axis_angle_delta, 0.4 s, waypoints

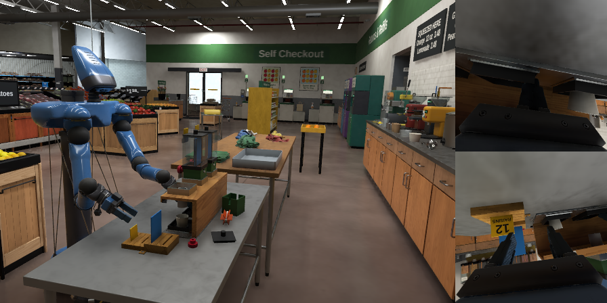R 577 -540 89, 83 14 -54, -17 99 0, 64. L 734 -195 33, 76 -1 -64, 1 100 -1, 3. Base. Camera 1317 -1797 634, -24 95 -18, 97 25 3

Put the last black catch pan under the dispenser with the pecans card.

right position: 0.1 0.0 -0.1
left position: 0.1 0.0 -0.1; rotation: 0.71 0.33 -0.62 0.2; gripper: 1.6
base: 0.0 0.0 0.0
